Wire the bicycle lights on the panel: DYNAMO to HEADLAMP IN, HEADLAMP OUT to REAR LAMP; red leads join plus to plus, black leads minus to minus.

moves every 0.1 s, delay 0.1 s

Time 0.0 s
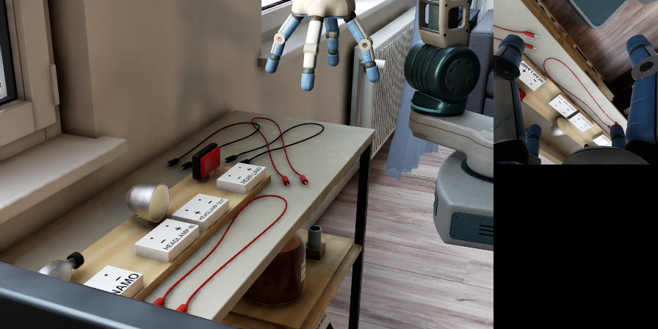C522 R531570542500600500465500406160t500407658i593500658m500593658r407500658e590514578

hold
B496500500
B486500500
B473500500
B460500500
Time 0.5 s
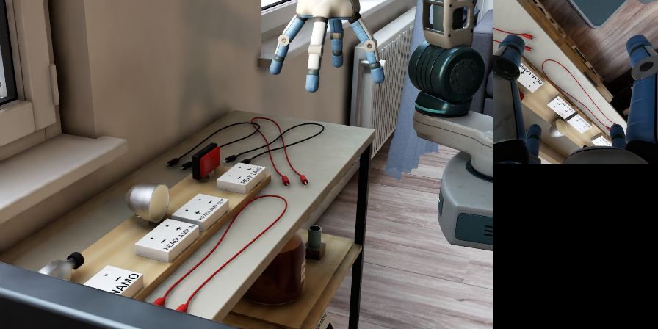C522 R536570540500600500465500406160t500407658i593500658m500593658r407500658e596514576

B450500500
B444500500
B440500500
B440500500
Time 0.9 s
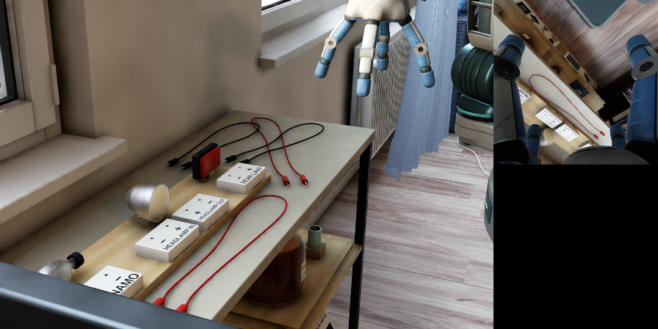C522 R559570532500600500465500406160t500407658i593500658m500593658r407500658e619514568

B443500499
B450500499
B460500500
B472500500
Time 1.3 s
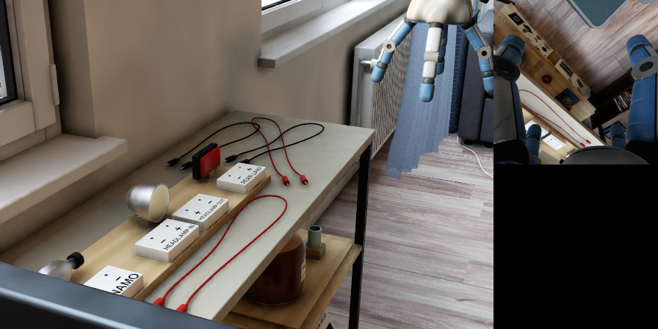C522 R580570524500600500465500406160t500407658i593500658m500593658r407500658e639514560

B486500500
B496500503
B500500511
B501500523
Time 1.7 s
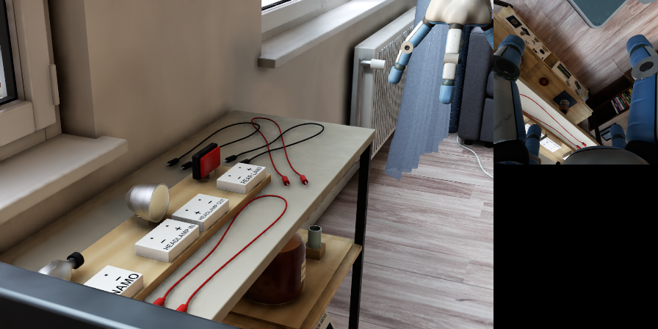C522 R583570522500600500466500406160t500407658i593500658m500593658r407500658e642514558

B500500535
R500500499 B500500545
B500500554
B501500562
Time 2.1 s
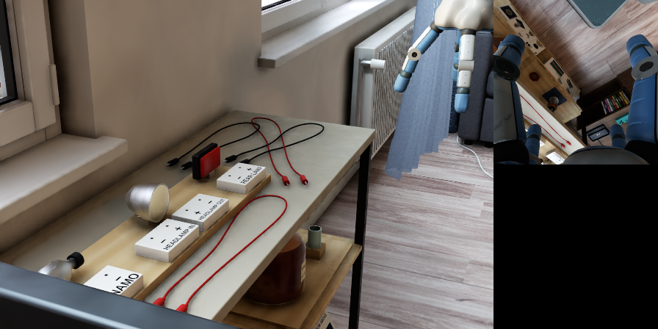C522 R584570508500600500479500402160t500407658i593500658m500593658r407500658e638514552

R500500499 B500500568
B500500572
B500500576
B500500578
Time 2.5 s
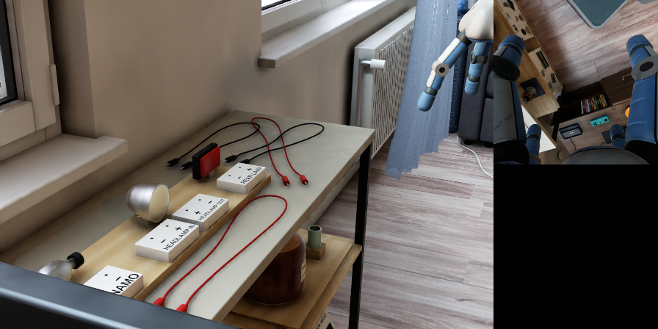C522 R590570486500600500501500400160t500407658i593500658m500593658r407500658e633514541

B500500578
B500500576
B500500572
B500500567
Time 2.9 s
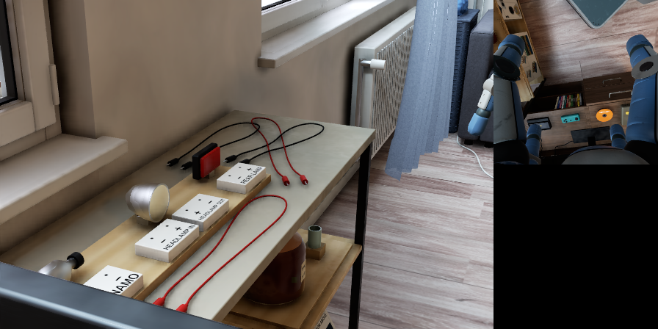C522 R601570464500600500524500403160t500407658i593500658m500593658r407500658e630514528

B500500561
B500500553
B500500543
R499500501 B500500533
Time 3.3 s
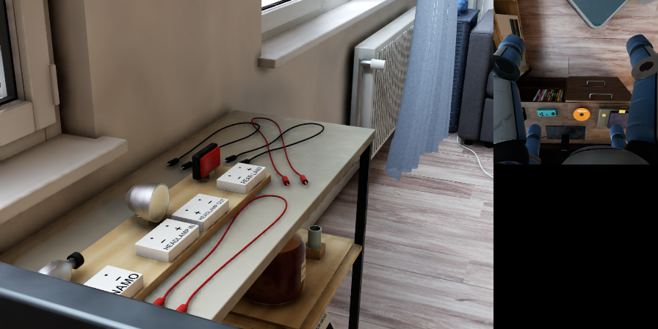C522 R612570451500600500539500408160t500407658i593500658m500593658r407500658e630514518

B500500523
B500500511
B504500499
B513500486
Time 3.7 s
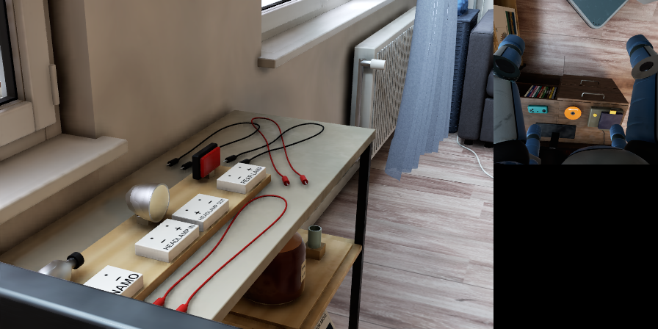C522 R615570448500600500543500410160t500407658i593500658m500593658r407500658e630514516

B526499472
R497501500 B538498459
B548498450
B555497444
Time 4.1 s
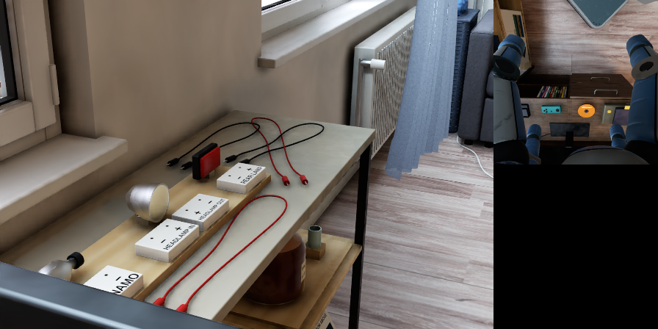C522 R592570451500600500533500405160t500407658i593500658m500593658r407500658e615514516

B560496438
R499501501 B562496436
B561496439
B557497443
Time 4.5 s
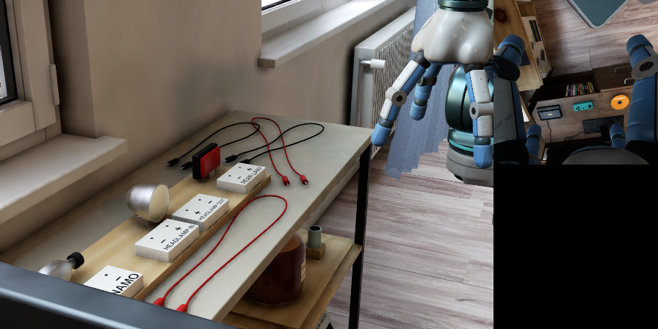C522 R554570461500600500514500401160t500407658i593500658m500593658r407500658e590514521

B550497450
B541498459
B530499470
B518499484
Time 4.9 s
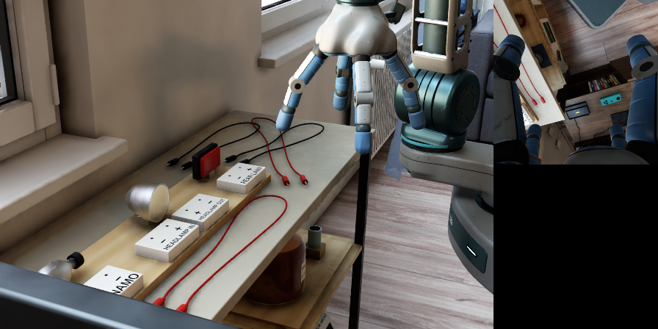C522 R530570473500600500500500400160t500407658i593500658m500593658r407500658e573514527

R502498499
R502498499
hold
hold
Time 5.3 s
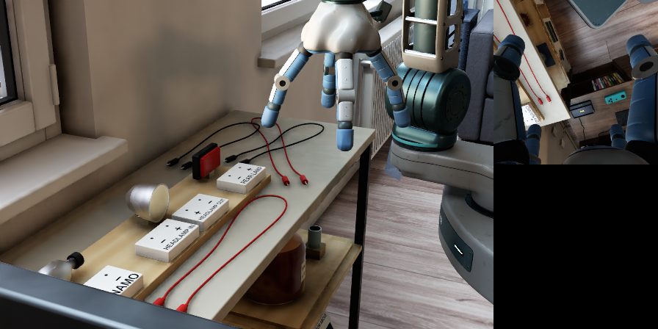C522 R528570473500600500500500400160t500407658i593500658m500593658r407500658e572514528

hold
hold
R500501500 B500500500
R500507500e500507500
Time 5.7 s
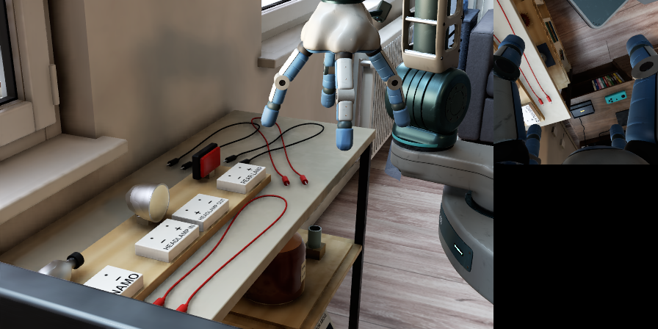C522 R528570473500600500500500400160t500407658i593500658m500593658r407500658e572514528

R500516500e500516500
R500523500e500522500
R500524500e500523500
R500520500e500521500
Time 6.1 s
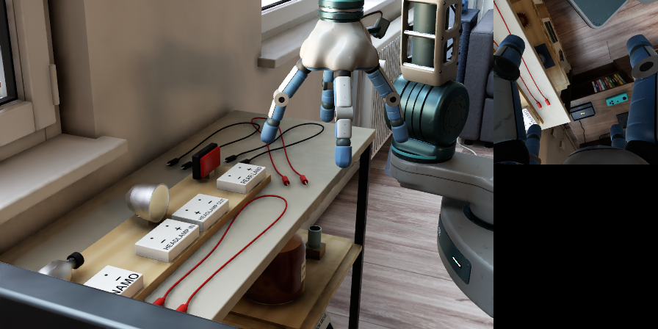C522 R528578473500600500500500400160t500407658i593500658m500593658r407500658e572522528

R500513500e500514500
hold
hold
hold
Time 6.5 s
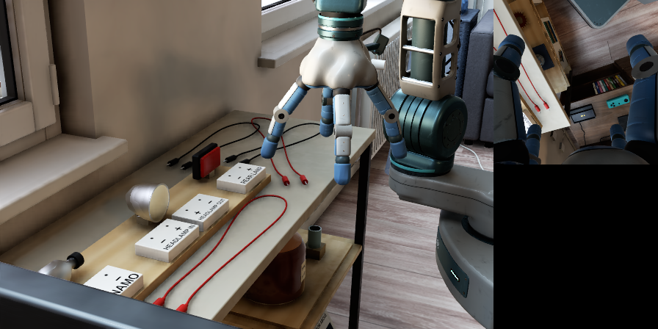C522 R528582473500600500500500400160t500407658i593500658m500593658r407500658e572525528

hold
R499498510500503500500t500504500i496500500m500496500r504500500e508499504
R498496520500507500500t500512500i488500500m500488500r512500500e515499512
R498496528500510500500e517500518
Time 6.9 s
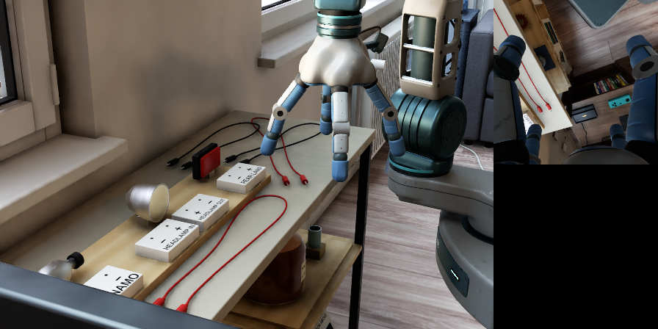C522 R528581477500600500495500400158t500412658i589500658m500589658r411500658e575525530

R498499541500515500500t500511499i489500499m500489499r511500499
R496502552500522500500t500511499i490500499m500490499r510500499
R494507558500527500500t500512500i489500500m500489500r511500500
R495510559500531500500t500513500i488500500m500488500r512500500
